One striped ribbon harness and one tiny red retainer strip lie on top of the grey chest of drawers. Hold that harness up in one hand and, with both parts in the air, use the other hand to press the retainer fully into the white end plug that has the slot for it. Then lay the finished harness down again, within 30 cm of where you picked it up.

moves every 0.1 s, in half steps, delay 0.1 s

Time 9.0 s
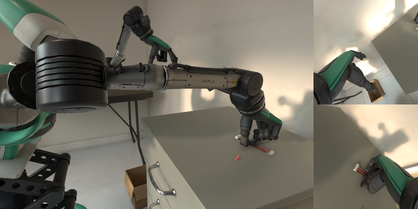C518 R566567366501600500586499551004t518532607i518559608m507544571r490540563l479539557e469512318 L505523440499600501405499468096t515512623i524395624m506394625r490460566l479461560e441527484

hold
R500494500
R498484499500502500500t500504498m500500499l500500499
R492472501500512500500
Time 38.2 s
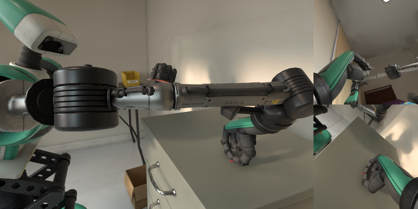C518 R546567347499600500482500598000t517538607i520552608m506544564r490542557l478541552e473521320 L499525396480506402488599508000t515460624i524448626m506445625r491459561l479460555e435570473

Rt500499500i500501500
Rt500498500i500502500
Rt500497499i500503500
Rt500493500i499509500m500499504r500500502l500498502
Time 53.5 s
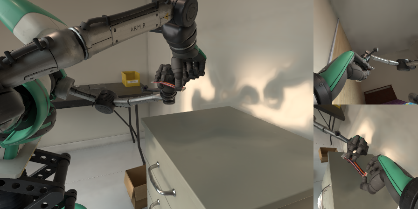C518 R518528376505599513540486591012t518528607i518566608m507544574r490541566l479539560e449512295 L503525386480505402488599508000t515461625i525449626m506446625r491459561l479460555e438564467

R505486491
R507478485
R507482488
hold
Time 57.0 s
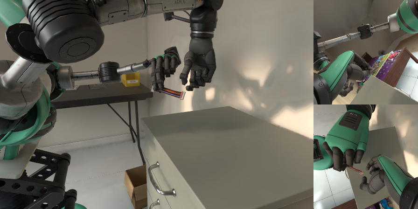C518 R520528375464582456541556572012t518527607i518566608m507544574r490541566l479539560e464492329 L502529385494573432530566568000t515461625i525449626m506446625r491459561l479460555e445530471

R492518501500502497500t500501499i500498499m499500500r500499500l500501500
R490522500t500502499i500498499m500500498r500500499l500500499
R490522497500500497500t500500501i500501500m500500501r500500502l500500501
R492518494t500500501m500500501r500500501
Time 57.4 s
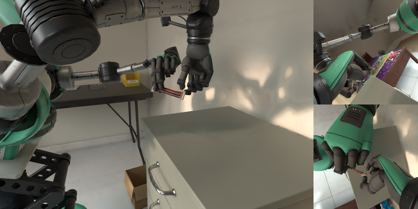C518 R518533375465583456543556571009t518530606i518563607m506544573r490540565l479539559e463493326 L502529385494573432530566568000t515461625i525449626m506446625r491459561l479460555e445530471

R493512492
R495508493
R498504496
R498502499
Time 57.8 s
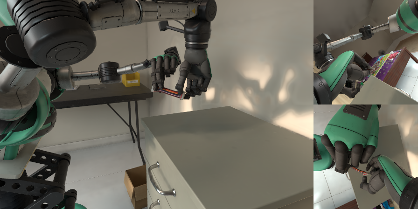C518 R517535374466583456543556571010t518529606i518565607m506544574r490540566l479539560e463493324 L502529385494573432530566568000t515461625i525449626m506446625r491459561l479460555e445530471

hold
hold
hold
hold
Rt500503500i500498501
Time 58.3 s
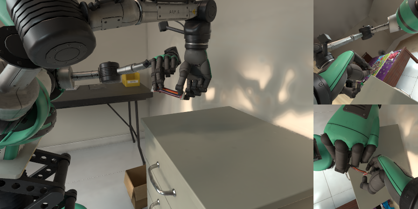C518 R517535374466583456543556571010t518529606i518565607m506544574r490540566l479539560e463493324 L502529385494573432530566568000t515461625i525449626m506446625r491459561l479460555e445530471

Rt500505500i500496501
Ri500495500
Ri501495500
Ri501495500
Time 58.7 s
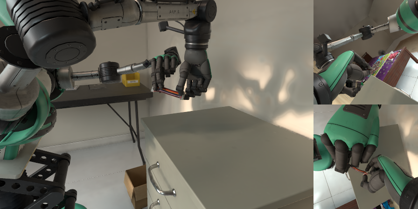C518 R517535374466583456543556571003t518534606i518560608m506544574r490540566l479539560e463493324 L502529385494573432530566568000t515461625i525449626m506446625r491459561l479460555e445530471

Rt500501500i501495500
Rt500502500i500495500
Rt500503500i500495500
Rt500503500i500495500
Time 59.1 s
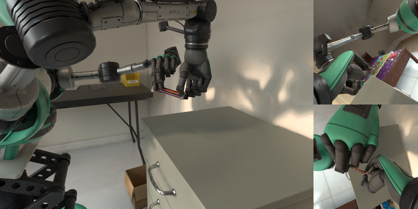C518 R517535374466583456543556571000t518536607i519555609m506544574r490540566l479539560e463493324 L502529385494573432530566568000t515461625i525449626m506446625r491459561l479460555e445530471

Rt500501498i500497498
Rt501507495i502493494m500500498r500500498l500500498
Rt502512492i503488491m500500497r500500497l501500497
Rt502514492i503487491m500500497
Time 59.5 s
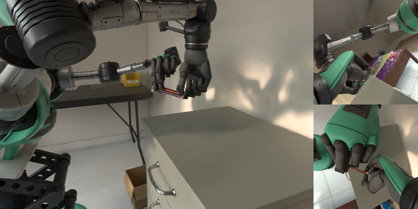C518 R517535374466583456543556571000t518537606i519553607m506544572r490540564l478539558e463493324 L502529385494573432530566568000t515461625i525449626m506446625r491459561l479460555e445530471

Rt502515492i503486491m500500497r500500497l501501497
Rm500500497r500500497
Rm500500497l500500498
Rm500500497r500500497l500500498 Lt502495498i498503499
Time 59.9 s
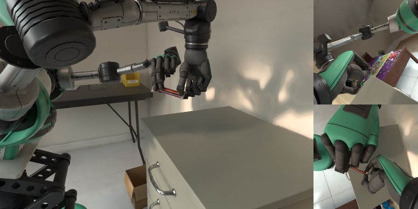C518 R517535374466583456543556571000t517537606i519553608m506544569r490540561l479540555e463493324 L502529385494573432530566568000t515461625i525449626m506446625r491459561l479460555e445530471

hold
Rt501508496i502492496m500500499r500500499
Rt500499500i500499500m500500502r500500502l500500501
Ri500501500m500500502r500500502
